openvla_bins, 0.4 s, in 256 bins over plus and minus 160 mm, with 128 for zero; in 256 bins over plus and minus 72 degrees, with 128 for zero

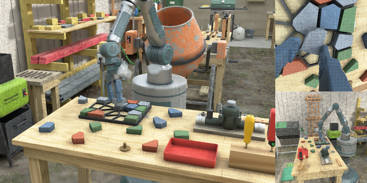R -92 38 1538, 18 97 18, 70 0 -71, 46. Base. Camera 625, -1 -95 -33

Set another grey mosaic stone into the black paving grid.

45 125 140 128 191 150 105 128 128 128
